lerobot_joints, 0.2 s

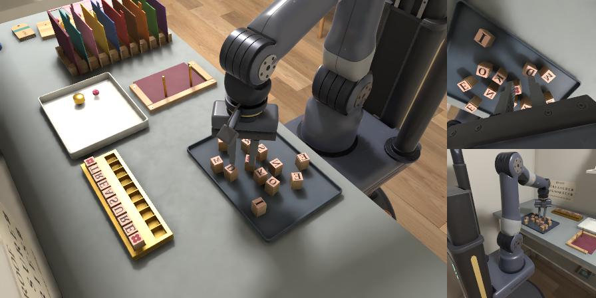R joints -9 10 98 0 72 -41, 401 58 851, 1 1 -100, 77 -64 0, 26. Torso joints 284. Base. Camera 706 423 1390, -39 -55 -74, -82 58 0
{"j1.pos": -9.4, "j2.pos": 9.8, "j3.pos": 97.5, "j4.pos": 0.3, "j5.pos": 72.1, "j6.pos": -40.7, "grip.pos": 24, "t1.pos": 283.7, "forward.pos": 0.0, "left.pos": 0.0, "turn_left.pos": 0.0}

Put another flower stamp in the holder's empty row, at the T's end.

{"j1.pos": -9.8, "j2.pos": 6.9, "j3.pos": 100.5, "j4.pos": 0.4, "j5.pos": 72.5, "j6.pos": -36.8, "grip.pos": 24, "t1.pos": 283.7, "forward.pos": 0.0, "left.pos": 0.0, "turn_left.pos": 0.0}
